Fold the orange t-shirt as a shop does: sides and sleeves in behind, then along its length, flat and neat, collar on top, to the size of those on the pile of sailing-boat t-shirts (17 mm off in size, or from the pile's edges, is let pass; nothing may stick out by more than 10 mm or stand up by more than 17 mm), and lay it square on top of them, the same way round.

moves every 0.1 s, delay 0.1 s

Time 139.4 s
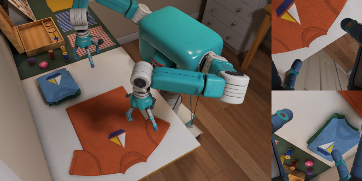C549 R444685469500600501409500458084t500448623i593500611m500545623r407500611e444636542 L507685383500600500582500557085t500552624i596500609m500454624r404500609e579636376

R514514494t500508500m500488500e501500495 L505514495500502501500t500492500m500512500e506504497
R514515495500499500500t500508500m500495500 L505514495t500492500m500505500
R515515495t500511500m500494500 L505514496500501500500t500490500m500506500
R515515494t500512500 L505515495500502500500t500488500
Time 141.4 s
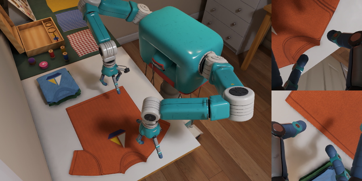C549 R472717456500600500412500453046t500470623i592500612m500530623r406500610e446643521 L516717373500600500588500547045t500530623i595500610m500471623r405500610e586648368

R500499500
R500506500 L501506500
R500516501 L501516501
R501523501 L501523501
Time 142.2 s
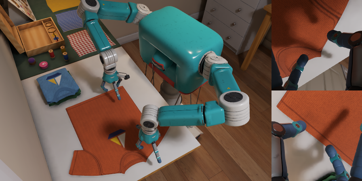C549 R472730456500600500412500453046t500470623i592500612m500530623r406500610e444650518 L516730373500600500588500547045t500530623i595500610m500471623r405500610e584653367

L501506500
R501499501
hold
hold
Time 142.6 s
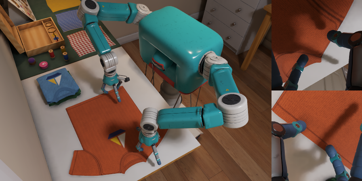C549 R472734455500600500412500453046t500470623i592500612m500530623r406500610e443652517 L516733373500600500588500547045t500530623i595500610m500471623r405500610e583655366

R500502501 L500501501
R501505501 L500505502
R501508501e501502497 L500508502e496501500
R500508500 L500509501
R501505500 L500505501
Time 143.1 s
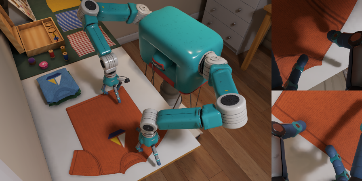C549 R472736456500600500412500453046t500470623i592500612m500530623r406500610e443653516 L516736373500600500588500547045t500530623i595500610m500471623r405500610e582655366

hold
hold
R500500501 L501500501
R500502500 L501501500
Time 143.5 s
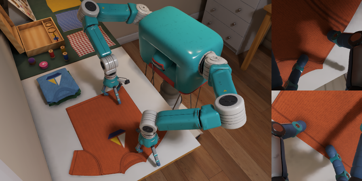C549 R472738456500600500412500453046t500470623i592500612m500530623r406500610e444653516 L516738373500600500588500547045t500530623i595500610m500471623r405500610e582656366

L501501500
hold
R501498501
hold
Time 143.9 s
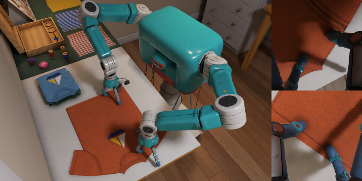C549 R472739455500600500412500453046t500470623i592500612m500530623r406500610e443654515 L516739373500600500588500547045t500530623i595500610m500471623r405500610e581656366

hold
R501500500 L500499501
L500500501
R500500501
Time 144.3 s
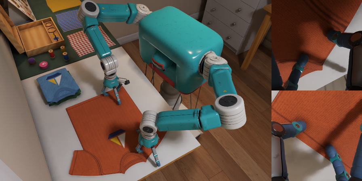C549 R472739455500600500412500453046t500470623i592500612m500530623r406500610e443654515 L516739373500600500588500547045t500530623i595500610m500471623r405500610e581656366

hold
hold
hold
hold
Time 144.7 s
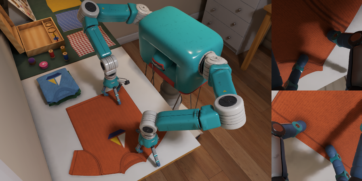C549 R472739456500600500412500453046t500470623i592500612m500529623r406500610e443654515 L516739373500600500588500547045t500530623i595500610m500471623r405500610e581656366

R501500500 L501500500
R501501500 L501501500
hold
Rm500501500 Lm500499501
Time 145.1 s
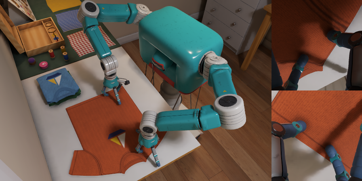C549 R472739455500600500412500453046t500470623i592500612m500529623r406500610e443654515 L516739373500600500588500547045t500530623i595500610m500471623r405500610e581657366

hold
Lm500498501
Ri504500496r498500498 Lm500499500
Rt500507498i503500497m500490497r499500499 L501500500500500500500t500494499i500500499m500508498r500500499
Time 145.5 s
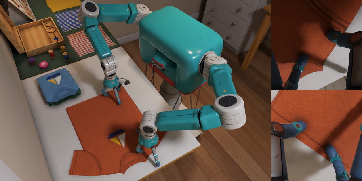C549 R472739455500600500412500453046t500471623i592500612m500530623r406500610e443654515 L516739373500600500588500547045t500530623i595500610m500471623r405500610e581657366

Rt500514495i501500499m500480493r501500501 Lt500488496i498500502m500517494r502500502
Rt500519492i498500502m500474488r504500503 Lt500484494i495500504m500522491r505500504
Rt500513495i496500503m500482492r505500504 Lt500489496i494500504m500515494r506500504
Rt500505499m500493498r505500504 L500499501t500496499i495500504m500506498r505500504
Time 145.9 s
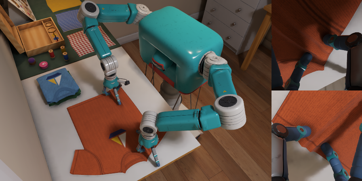C549 R472740455500600500412500453018t500483619i590500614m500514617r408500612e443655515 L516739373500600500588500547022t500519620i592500612m500484619r408500612e581657366

Rt500497503i500500499m500503504r501500501 Lt500502502i499500501m500497503r501500501
Rt500491505i505500496m500513507r496500497 Lt500508504i505500496m500489506r495500496
Rt500487505i508500494m500518508r493500494 Lt500510504i506500495m500485506r494500495
Ri508500494 Lt500509503i507500494r493500494
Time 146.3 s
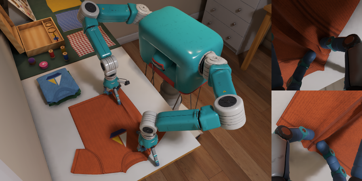C549 R472740455500600500412500453009t500486619i588500615m500509616r411500615e443655515 L516739373500600500588500547014t500516619i589500615m500489617r411500615e581657366

Rt500481504i504500496m500500501 Lt500507502m500492502
Rt500478503i499500500m500477488r499500499 Lt500506502i503500497m500494502r497500497
Rt500505496i496500504m500455472r502500501 Li502500498m500495502r498500498
Rt500515492i494500504m500453477r505500504 Lt500505501m500495502
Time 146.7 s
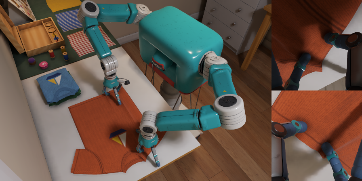C549 R472739455500600500412500453034t500469624i594500611m500516620r407500611e443654515 L516739373500600500588500547035t500525622i595500610m500476622r405500610e581657366

Rt500510499i503500497m500516511r497500497
Ri506500495m500540518r496500496 Lm500495502
Rt500498503m500540515 Li503500497r497500497
Rt500497502m500526505 Lm500494502
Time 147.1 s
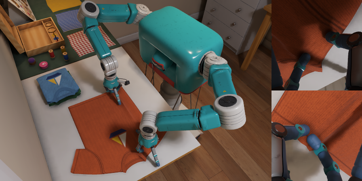C549 R472739455500600500412500453010t500477621i593500611m500500618r410500614e443655515 L516739373500600500588500547038t500527623i594500611m500476623r406500611e581657366

R500499500t500496502m500518503 L500499500t500502501
Rt500495501m500517503 Lt500501501i502500498r498500498
Rm500516503
Rt500495500m500514502 Lt500500501
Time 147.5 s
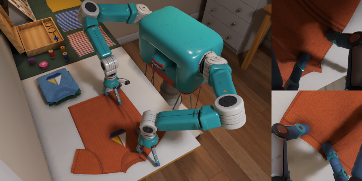C549 R472739455500600500412500453032t500476623i597500608m500522621r410500614e443654515 L516739373500600500588500547041t500528623i594500611m500474623r406500611e581657366

Rm500511502 Lt500499501i502500498r498500498
Lt500499500
Rt500500501m500506502
Rt500502500 Li502500498r498500498
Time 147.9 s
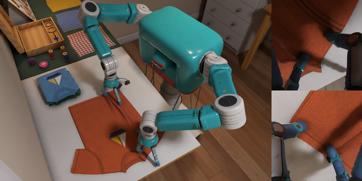C549 R472739455500600500412500453045t500472623i597500608m500530622r410500614e444654515 L516739373500600500588500547041t500527624i593500612m500473624r407500612e581656366

Rm500504502
Rt500502500m500502502 Lt500499500i502500498m500497500r498500498
Li502500498r495500496
Rm500501502 Li502500498
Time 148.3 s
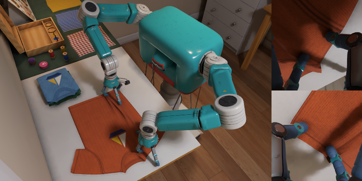C549 R472739455500600500412500453043t500474623i597500608m500530623r410500614e444654515 L516739373500600500588500547040t500526624i591500613m500473624r409500613e581656366

Rt500496500m500504502 Lt500502499m500497500
Rm500505502 L501500500t500505499m500494500
R500502502 L501501500t500506499i504500497
R502503503 Lt500505500
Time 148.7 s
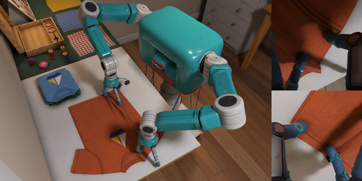C549 R472739455500600500412500453045t500472623i597500608m500530623r410500614e444654515 L516739373500600500588500547042t500527623i590500614m500472623r405500609e581657366

R506503505 L503500501t500504501m500495501
R509502506 L504500502t500500501i504500496m500500501
R510502506m500502501 L504500502t500493498i502500498m500511497r501500501
R510502507m500499500 L504500502t500486495i499500501m500522492r504500503
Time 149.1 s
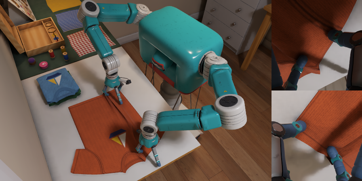C549 R474739456499600500412499453051t500470623i597500608m500534624r410500614e444654515 L516739373500600500588500547049t500531623i594500611m500469623r404500609e582657366

R510502507r494500495 L504500502t500484494i496500503m500524490r506500505
R510502507t500503499i499500501m500491497 L504499502t500491498i495500504m500513496r506500505
R511502506t500507498i497500502m500485496r497500497 L504499502t500508504i498500502m500487506r501500501
R511502506t500511497i494500505m500481494r502500502 L504499502t500514505i506500495m500480508r495500495
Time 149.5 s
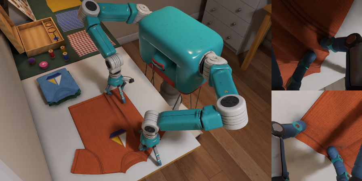C549 R478739459499600500412499453050t500471623i596500608m500534624r407500612e444653515 L518740374500600500588500547011t500515618i590500614m500491615r409500613e583657366

R510500506m500487496r506500504 L504498502i507500494r496500496
R507499504t500504500i495500504m500494499r506500504 L503499502t500510503m500489503
Rt500500501i495500504m500500501r504500503 Lt500507502m500491502r498500498
Ri495500504m500503503r506500504 Lt500507502m500492502r498500498
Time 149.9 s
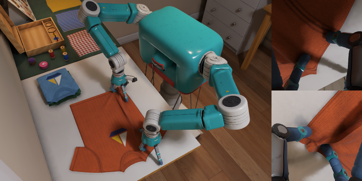C549 R482740461500600500412500453023t500481620i591500613m500517619r412500615e445653514 L519739375500600500588500547039t500527622i594500611m500475622r409500613e584656366

Rt500499501r504500502 Lm500492502
Rt500498501i500500499m500503502r499500499 Lt500506501
Rt500499501i504500497r497500498 Lt500507501i502500498m500491502r496500497
R500496500t500498501i503500497m500503501r496500497 L501498500
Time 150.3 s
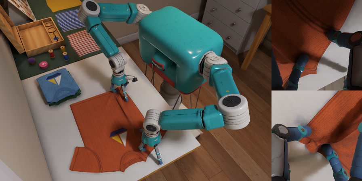C549 R482739461500600500412500453026t500480621i587500616m500519621r416500618e445653514 L519739375500600500588500547045t500530623i594500610m500472623r410500614e584656366

R499492500t500497501m500504501r494500495 L500495500t500506500m500490501
R499488500t500489501i507500494m500512501r491500493 L500492500t500503500i503500497m500491501r497500497
R499487500t500489501i508500494m500511501r491500493 L500490500t500498500m500496500r497500497
R496488498m500509501 L499490500t500496500m500503500r497500497
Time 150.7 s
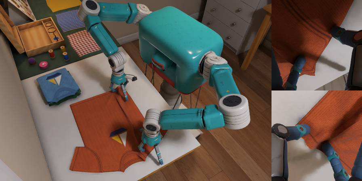C549 R481738461500600500412500453031t500478622i589500614m500522622r411500614e445651515 L519738375500600500588500547059t500536624i594500610m500464624r407500611e585656366

R492490495 L498491499m500505499r498500498
R489491494 L497491499m500505499
R488492494 L497491499
R492494496e501497501 L498493499r498500498
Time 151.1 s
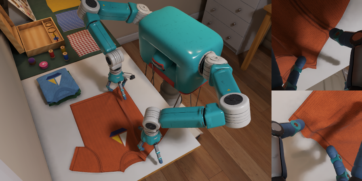C549 R478733459500600500412500453051t500468623i596500609m500532623r404500608e444650517 L518734374500600500588500547054t500533624i594500610m500466623r408500612e585655366

R497497498 Lr498500498
Lr498500498
hold
Rt500502500m500498500 Lt500497500i502500498m500502500r494500495
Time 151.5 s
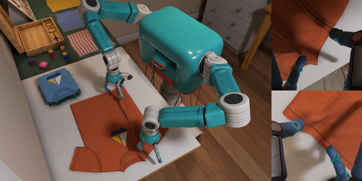C549 R475731457500600500412500453052t500467623i595500609m500532623r404500608e444649517 L518733374500600500588500547053t500533624i595500610m500467623r410500613e585654366

R501500500t500504499m500495499r500500501 L499500500t500496499i501500499m500505499r494500495
R501503499t500501500m500499500 L497502499t500498500i502500498m500501500
R501505499t500503499m500496499 L496503498t500497499i502500498m500503499
R501504498t500513496i499500501m500483494r502500502 L496503498t500488496i500500499m500516495r501500500
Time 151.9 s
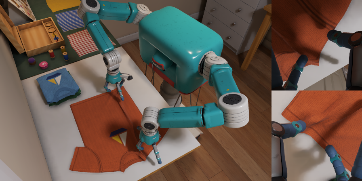C549 R476733457500600500412500453047t500470623i595500609m500530623r404500609e444650517 L516734373500600500588500547047t500530623i594500610m500469623r405500609e584655366

R501504498t500504500i501500499m500496500r499500499 L495503498t500495500i502500498m500504500r499500499
R502505498t500502501m500498501 L495504498m500502501r499500499
R502505499t500502500i501500499m500497500r499500499 L497504498t500497499i503500497m500505499r499500500
R501506500t500498501m500502501r499500499 L500505499t500501501i503500497m500498502r499500500
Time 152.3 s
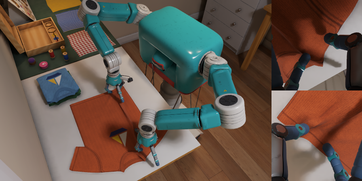C549 R476735456500600500412500453034t500475622i595500610m500523622r405500610e445651515 L514736372500600500588500547035t500524623i593500611m500476622r404500608e581656366

R500506501t500504499m500494498 L501505501t500496499m500506499r501500501
R500506501t500498501m500503501r498500498 L500505501t500503502i502500498m500497502r500500499
R501506501t500504499i501500499m500495499r499500499 L500505501t500502501i502500498r500500499
R501505500t500499501i502500498m500504502r497500497 L501504500i502500498
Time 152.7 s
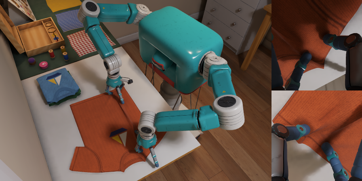C549 R476738456500600500412500453030t500477622i595500610m500521622r406500610e444653514 L514738372500600500588500547031t500523623i592500612m500478623r405500609e580657366

Rt500499501 L501502500i502500498
Lr499500500
Rt500497501m500504501 Lm500498500
Rt500497501m500504501 Lt500502500i504500497m500497500r500500501
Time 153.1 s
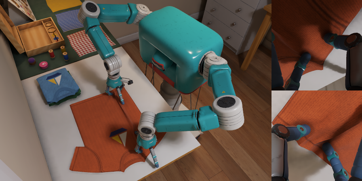C549 R476739456500600500412500453030t500478622i594500610m500522622r406500610e444654514 L514739372500600500588500547033t500524623i590500614m500477623r403500608e580658366

Rt500499501m500502501r498500498 Lt500499500i506500494m500500501r501500501
Rt500503501m500497501 Lt500496501m500503501
Lt500496501
Rt500504500m500496500 Lt500496500m500504500
